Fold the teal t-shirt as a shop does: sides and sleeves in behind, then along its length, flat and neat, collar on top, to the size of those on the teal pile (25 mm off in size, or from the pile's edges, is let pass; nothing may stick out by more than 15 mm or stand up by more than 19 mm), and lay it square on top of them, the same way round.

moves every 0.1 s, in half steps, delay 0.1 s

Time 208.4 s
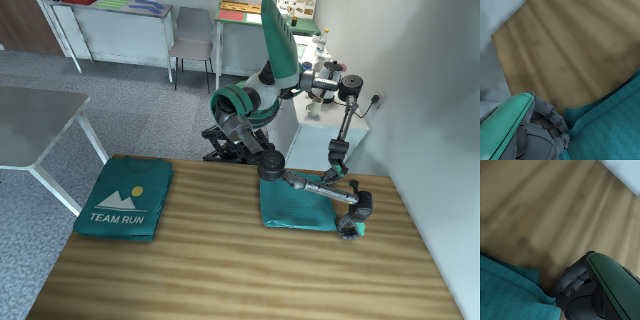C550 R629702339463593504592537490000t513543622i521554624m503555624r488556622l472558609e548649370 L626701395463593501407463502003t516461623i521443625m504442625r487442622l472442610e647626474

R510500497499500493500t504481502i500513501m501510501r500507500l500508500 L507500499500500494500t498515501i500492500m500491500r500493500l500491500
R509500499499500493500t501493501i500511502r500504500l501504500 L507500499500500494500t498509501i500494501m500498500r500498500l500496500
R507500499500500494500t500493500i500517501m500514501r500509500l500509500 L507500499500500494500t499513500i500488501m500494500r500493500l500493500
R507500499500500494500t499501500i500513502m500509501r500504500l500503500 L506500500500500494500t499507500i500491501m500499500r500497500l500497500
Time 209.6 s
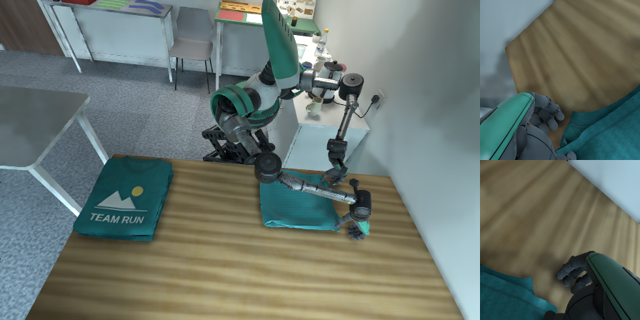C550 R633698339474597503596526490050t515518625i521587625m504580625r487576622l472578609e544649367 L630699395474597501403474502045t515482624i521420626m504424625r487424622l472421609e646623473

R501486503500500496500t500495499i500495500 L502488501500500496500t500504500i500500499m500495500r500496500l500496500
R501486503500500496500t500496500i500493501 L502486501500500496500i500499500m500497500r500497500
Rt500498500
R500496500 Li500499500
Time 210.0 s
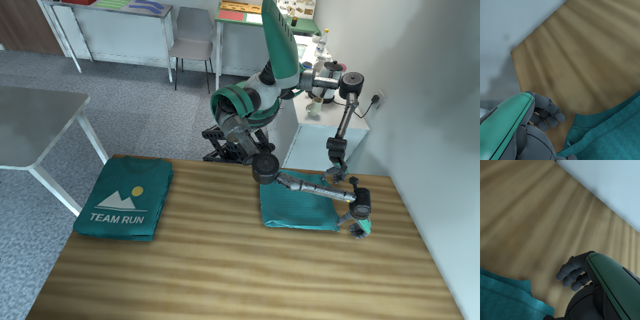C550 R634696339477597503597523489053t515513624i521581625m504580626r487580622l472582609e542649366 L630697395478597501403478502051t515486624i521420626m504420625r487420622l472417609e645622473

Ri500499500 Lt500501500
hold
hold
hold
R490494503501500498500t500499500i500501500m500501500r500501500l501501500 L496500500501500498500
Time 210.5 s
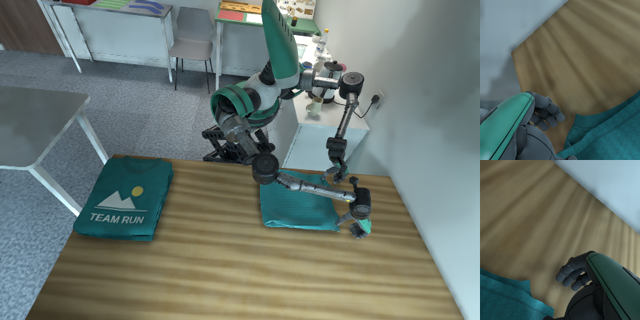C550 R634696339477597503597523489053t515513625i521580625m504580626r487580622l472582609e542649366 L630697395478597501403478502052t515487624i521420625m504420625r487419622l472417609e645622473

R481488503500498496500t500498500i500502500m500502500r500502500l501502500 L491500501500500496500
R473486502499498493500 L489500500500500496500
R472488504t500498500i500502500m500502500r500502500l500502500 L489500500500500494500
R472494504500498494500r500502500 L491500501500500494500
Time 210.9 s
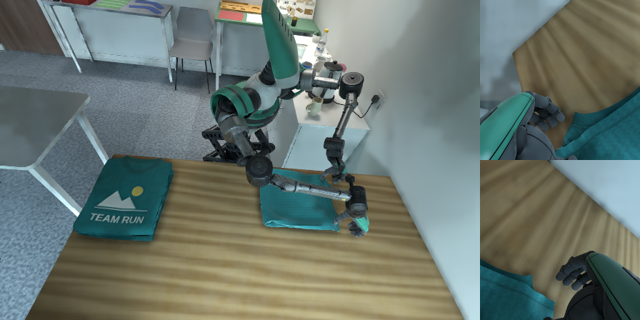C550 R629693340481598502598520490056t515511625i521582625m504582626r487582622l473585609e535650363 L629697395481598501402481502052t515487624i521420625m504420625r487419622l472417609e644621471

R476496505500498494500r500502500l500502500 L491502501499500493500
R483500504499498493500t500499500i500501500m500501500 L496504500499500493500
R490504504499498493500t500499500i500501500r500501500 L496506500500500494500
R493514501500498494500 L497510501500500496500
